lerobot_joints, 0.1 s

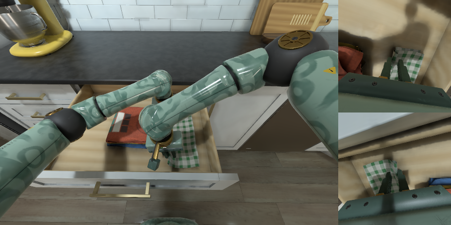R joints 112 0 -119 105 120 -82 124, 379 -4 38, -4 -19 -98, 0 98 -19, 18. L joints 77 11 -72 79 92 -101 -85, 565 -7 39, 12 -19 -98, 0 -98 19, 18. Torso joints 226. Base. Head 0 50. Camera 193 0 505, 64 0 -77, 0 -100 0
{"right_j1.pos": 112.3, "right_j2.pos": -0.3, "right_j3.pos": -119.3, "right_j4.pos": 105.2, "right_j5.pos": 120.0, "right_j6.pos": -82.3, "right_j7.pos": 124.4, "right_grip.pos": 16, "left_j1.pos": 76.7, "left_j2.pos": 11.1, "left_j3.pos": -71.7, "left_j4.pos": 79.4, "left_j5.pos": 92.2, "left_j6.pos": -101.0, "left_j7.pos": -85.5, "left_grip.pos": 16, "t1.pos": 225.9, "forward.pos": 0.0, "left.pos": 0.0, "turn_left.pos": 0.0, "pan.pos": 0.0, "tilt.pos": 50.0}

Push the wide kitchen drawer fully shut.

{"right_j1.pos": 112.2, "right_j2.pos": -1.2, "right_j3.pos": -118.8, "right_j4.pos": 104.3, "right_j5.pos": 120.0, "right_j6.pos": -82.0, "right_j7.pos": 124.6, "right_grip.pos": 17, "left_j1.pos": 76.9, "left_j2.pos": 12.3, "left_j3.pos": -71.9, "left_j4.pos": 80.4, "left_j5.pos": 92.8, "left_j6.pos": -101.8, "left_j7.pos": -85.2, "left_grip.pos": 16, "t1.pos": 225.9, "forward.pos": 0.1, "left.pos": 0.0, "turn_left.pos": 0.0, "pan.pos": 0.0, "tilt.pos": 50.0}
